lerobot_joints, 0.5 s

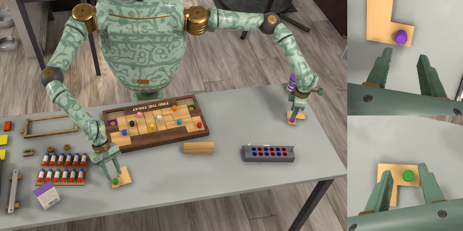R joints 77 24 -92 71 -125 56 0, 613 -87 946, 38 29 -88, 62 -79 1, 37. L joints 75 94 -101 68 124 -74 -110, 264 706 950, 0 0 -100, 98 -21 0, 37. Torso joints 410. Base. Camera 1363 161 2195, -65 -1 -76, -2 100 1
{"right_j1.pos": 76.8, "right_j2.pos": 23.7, "right_j3.pos": -92.2, "right_j4.pos": 71.1, "right_j5.pos": -124.8, "right_j6.pos": 56.4, "right_j7.pos": -0.3, "right_grip.pos": 34, "left_j1.pos": 75.1, "left_j2.pos": 94.1, "left_j3.pos": -100.9, "left_j4.pos": 68.3, "left_j5.pos": 124.0, "left_j6.pos": -74.2, "left_j7.pos": -110.2, "left_grip.pos": 34, "t1.pos": 409.9, "forward.pos": 0.0, "left.pos": 0.0, "turn_left.pos": 0.0}

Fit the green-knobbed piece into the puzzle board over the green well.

{"right_j1.pos": 76.8, "right_j2.pos": 23.6, "right_j3.pos": -92.1, "right_j4.pos": 71.0, "right_j5.pos": -124.8, "right_j6.pos": 56.4, "right_j7.pos": -0.4, "right_grip.pos": 34, "left_j1.pos": 74.4, "left_j2.pos": 92.4, "left_j3.pos": -101.4, "left_j4.pos": 63.5, "left_j5.pos": 125.9, "left_j6.pos": -73.8, "left_j7.pos": -111.4, "left_grip.pos": 34, "t1.pos": 409.9, "forward.pos": 0.0, "left.pos": -0.1, "turn_left.pos": 0.0}
